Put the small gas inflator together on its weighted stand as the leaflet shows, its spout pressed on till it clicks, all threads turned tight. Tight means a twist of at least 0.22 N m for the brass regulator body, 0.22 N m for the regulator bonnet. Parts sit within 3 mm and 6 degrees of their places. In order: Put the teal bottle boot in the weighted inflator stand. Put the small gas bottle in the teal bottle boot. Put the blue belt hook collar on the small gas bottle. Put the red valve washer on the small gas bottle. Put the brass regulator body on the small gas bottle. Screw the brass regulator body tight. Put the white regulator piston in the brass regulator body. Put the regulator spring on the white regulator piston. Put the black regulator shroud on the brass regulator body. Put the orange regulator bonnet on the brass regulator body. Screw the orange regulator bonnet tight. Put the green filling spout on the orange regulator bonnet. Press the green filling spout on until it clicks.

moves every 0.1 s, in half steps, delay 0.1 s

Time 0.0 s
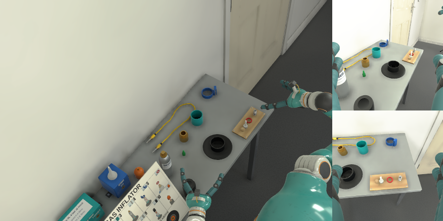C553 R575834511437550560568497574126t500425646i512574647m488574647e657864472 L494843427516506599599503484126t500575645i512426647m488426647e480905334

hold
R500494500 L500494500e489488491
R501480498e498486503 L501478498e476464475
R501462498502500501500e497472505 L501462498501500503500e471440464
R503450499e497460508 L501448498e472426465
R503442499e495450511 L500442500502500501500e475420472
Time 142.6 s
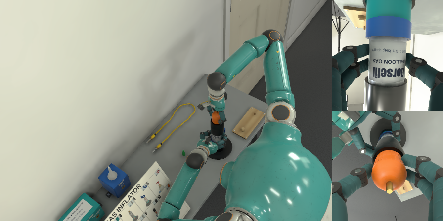C553 R513848497500600500475500597037t500474645i512527647m488528646e572788544 L513881496544540580412501548041t500529645i512470646m488471646e455867384

R500500500500604500500t500513496i500488497m500488497
R499500498501606502500t500515496i500487497m500487497
R499500498501604502500
R500500500500604500500e501492497
R498500501500604500500
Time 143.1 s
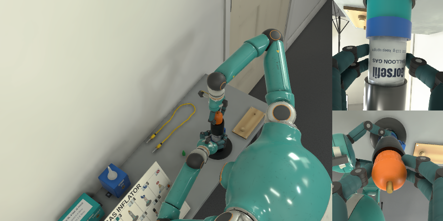C553 R513848497500600500566500575037t500474646i512527647m488528647e572787543 L513881496544540580412501548041t500529645i512470646m488471646e455867384

R498500501500606500500
R500500500500604500500
R501500502500606500500e503492497
R501500502500606500500
R500500500501604502500
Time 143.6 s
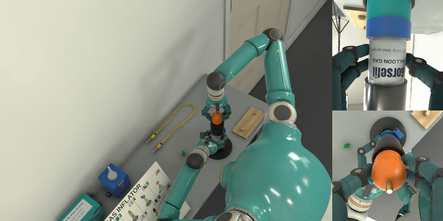C553 R513848498501600500600499496037t500473646i512527647m488528647e572786543 L513881496544540580412501548041t500529645i512470646m488471646e455867384

R500500500501606502500
R502500499500604500500
R503500501500606500500e503492497
R501500502500604500500
R500500500500604500500
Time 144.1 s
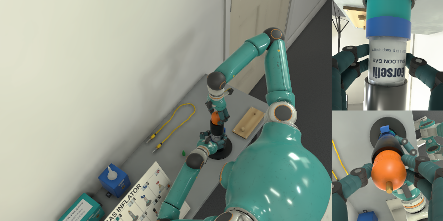C553 R513848498500600500544500410037t500473646i512526647m488527647e573785543 L513881496544540580412501548041t500529645i512470646m488472646e455867384

R502500499500604500500
R502500499500606500500
R502500499500600500500e503492497
R500500500500566500500
hold
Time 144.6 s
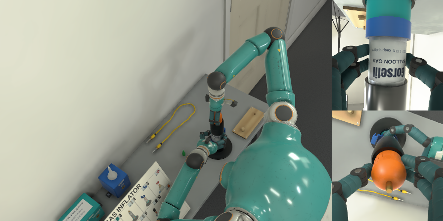C553 R514849498501600500455501411037t500473646i512526647m488528647e574784542 L513881496544540580412501548041t500529645i512470646m488472646e455867384

hold
R500500500500500500500
hold
Rt500512496i500491497m500490497
Rt500505499i500496499m500496499
Rt500499500i500501500m500501500
R500500500500496500500t500498500i500502500m500502500
R500500500500488500500t500497500i500503500m500503500
R498500501498456501500t500497500i500504500m500504500
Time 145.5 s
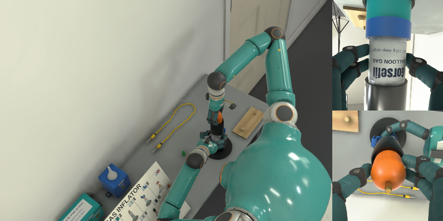C553 R513849498501600500451501413040t500471646i512528647m488529647e574784542 L513881496544540580412501548041t500529645i512470646m488472646e455867384

R498500501498418501500t500495500i500504500m500505500
R498500501500398500500t500497500m500502500
R499500498500394500500
R499500498500394500500e497498499
R500500500500394500500
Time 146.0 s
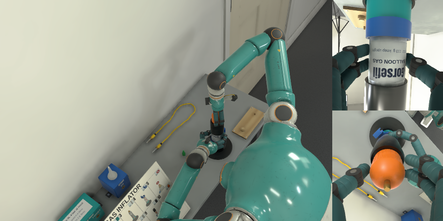C553 R513848498500600500521500402049t500466646i512532647m488533646e573785543 L513881496544540580412501548041t500529645i512470646m488472646e455867384

R498500501500394500500
R499502498500394500500
R499500498500394500500
R499500498500392500500e496502500
R499500498500392500500
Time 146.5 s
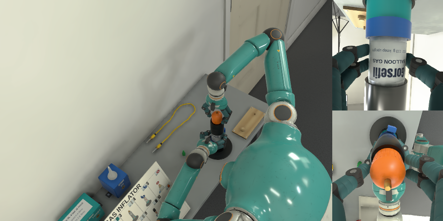C553 R513849498500600500596500473049t500466646i512532647m488533646e573786543 L513881496544540580412501548041t500529645i512471646m488472646e455867384

R499500498500394500500
R502500499499394498500
R502500499500394500500e499500498
R502500499500394500500
R500500500500394500500
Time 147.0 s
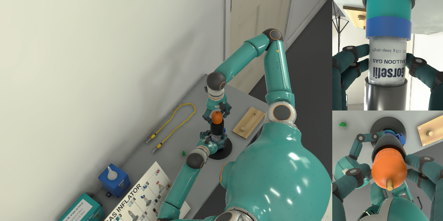C553 R513849497500600500581500558049t500466646i512532647m488533646e572787543 L513881496544540580412501548041t500529645i512470646m488472646e455867384

R500500500500394500500
R502500499500394500500
R502500499500394500500e500502500
R502500499499394498500
R500500500499394498500
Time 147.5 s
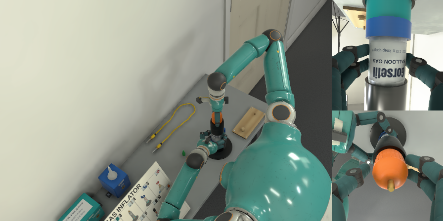C553 R513848497500600500486500599049t500466646i512532647m488533646e572789544 L513881496544541580412501548041t500529645i512470646m488472646e455867384

R501500502500394500500e502502499
R501500502500394500500
R503500501500394500500
R501500502499392498500
R501500502499398498500e500500500
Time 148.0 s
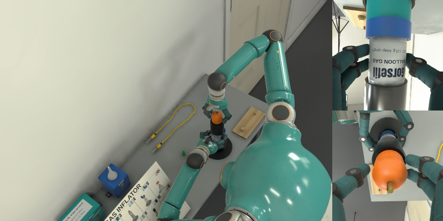C553 R514849497500600500414500552049t500466646i512532647m488533646e572790544 L513881496544540580412501548041t500529645i512470646m488472646e455867384

R500500500500434500500
hold
R500500500500496500500
hold
hold
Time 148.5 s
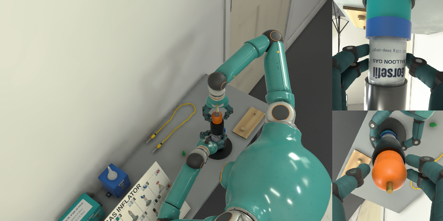C553 R514849497500600500400500504049t500466646i512532647m488533646e572790544 L513881496544540580412501548041t500529645i512471646m488472646e455867384

Rt500504500i500497500m500497500
R500500500500502500500t500506500i500495500m500495500
Ri500495500m500495500
R500500500500504500500t500506500i500495500m500495500
R500500500500512500500t500501500i500495500m500501500
R500500500500526500500t500506498i500496499m500496499
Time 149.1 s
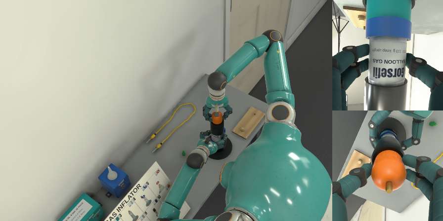C553 R514848497500600500400500509040t500472646i512527647m488529647e572790544 L513881496544540580412501548041t500529645i512471646m488472646e455867384

R500500500500556500500t500512496i500493498m500491498
R499500498500586500500t500514495i500491497m500489497
R499500498500602500500t500511497i500492498m500491498
R499500498500604500500e501490497
R499500498501606502500m500491498
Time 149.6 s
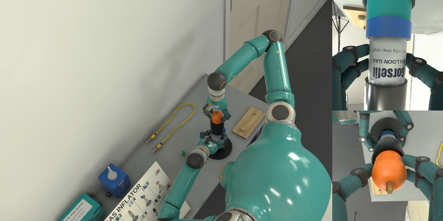C553 R513849497500600500434500575037t500473645i512527646m488529646e572789544 L513881496544540580412501548041t500529645i512470646m488472646e455867384

R500500500501606502500i500492498
R500500500500606500500t500511497m500490498
R500500500500606500500i500491498
R499500498500606500500t500512497e499490496
R499500498500606500500t500513496i500490497m500489497
